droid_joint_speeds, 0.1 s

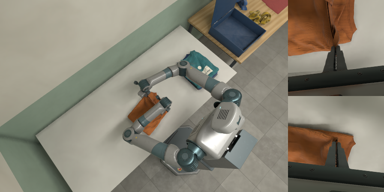R joints 67 14 -79 88 66 -99 71, 604 -29 934, -1 -8 -100, -1 -100 8, 3. L joints 59 17 -83 124 63 -99 101, 395 -20 936, -1 -8 -100, -1 -100 8, 4. Torso joints 824. Base. Camera 248 401 2425, 23 -26 -94, -76 -65 -1

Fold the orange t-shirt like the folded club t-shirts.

[0.00, 0.00, 0.00, 0.02, 0.00, -0.01, 0.02, 1.00, 0.00, 0.01, 0.00, 0.02, 0.00, 0.00, 0.01, 1.00, 0.000, -0.004, -0.038, 0.00]
